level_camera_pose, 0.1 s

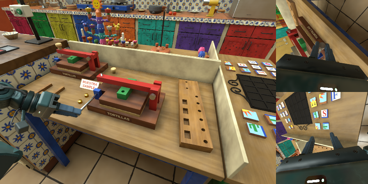R 424 196 205, 26 85 45, -22 51 -83, 52. L -229 356 333, 75 61 25, -66 71 24, 21. Base. Head 20 38. Camera 425, 0 61 79, 100 0 0
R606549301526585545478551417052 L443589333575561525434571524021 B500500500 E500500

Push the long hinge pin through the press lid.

L444589337575561526434571524001
